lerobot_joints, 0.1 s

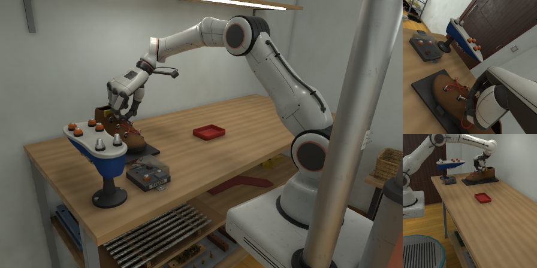R joints -9 40 65 17 94 -147, 686 264 103, 15 17 -97, -39 91 10, 0, tips 25 56 154, 27 75 157, 10 63 91, -14 59 82, -31 58 74. Torso joints 390. Base. Camera -253 597 445, 75 -55 -37, -58 -82 4
{"j1.pos": -9.2, "j2.pos": 40.5, "j3.pos": 65.3, "j4.pos": 16.8, "j5.pos": 94.3, "j6.pos": -147.1, "grip.pos": 0, "thumb_x.pos": 24.6, "thumb_y.pos": 56.0, "thumb_z.pos": 154.1, "index_x.pos": 26.7, "index_y.pos": 74.7, "index_z.pos": 157.4, "middle_x.pos": 9.6, "middle_y.pos": 63.1, "middle_z.pos": 91.2, "ring_x.pos": -14.1, "ring_y.pos": 59.4, "ring_z.pos": 81.7, "little_x.pos": -30.6, "little_y.pos": 58.2, "little_z.pos": 74.4, "t1.pos": 389.6, "forward.pos": 0.0, "left.pos": 0.0, "turn_left.pos": 0.0}

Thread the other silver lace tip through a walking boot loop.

{"j1.pos": -9.1, "j2.pos": 40.2, "j3.pos": 66.0, "j4.pos": 16.9, "j5.pos": 94.1, "j6.pos": -147.2, "grip.pos": 0, "thumb_x.pos": 24.5, "thumb_y.pos": 59.5, "thumb_z.pos": 152.5, "index_x.pos": 27.4, "index_y.pos": 70.6, "index_z.pos": 155.1, "middle_x.pos": 9.5, "middle_y.pos": 63.2, "middle_z.pos": 91.2, "ring_x.pos": -14.2, "ring_y.pos": 59.7, "ring_z.pos": 81.4, "little_x.pos": -30.2, "little_y.pos": 58.3, "little_z.pos": 74.6, "t1.pos": 389.5, "forward.pos": 0.1, "left.pos": 0.2, "turn_left.pos": 0.0}
